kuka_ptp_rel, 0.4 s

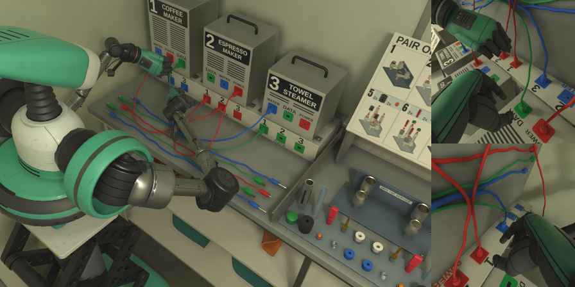R joints 56 29 -69 103 20 -45 -44, 575 34 82, 92 -7 -39, -4 96 -26, 13, tips 15 27 124, 15 66 125, 6 44 74, -10 40 66, -21 39 59. L joints 30 17 -7 113 39 -77 -104, 593 163 179, 92 12 -38, 3 94 35, 13, tips 15 -27 124, 15 -67 125, 7 -44 74, -10 -40 66, -21 -39 59. Torso joints 290. Base. Camera -272 -699 983, 58 41 -71, 61 -79 4

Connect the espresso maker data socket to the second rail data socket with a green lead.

R: PTP_REL {A1 -1.32, A2 3.03, A3 4.02, A4 15.17, A5 -3.62, A6 -18.96, A7 9.14}
R: GRIP(13.0)
L: PTP_REL {A1 -3.26, A2 -2.69, A3 -1.35, A4 10.02, A5 -14.04, A6 -5.97, A7 15.26}
L: GRIP(13.2)
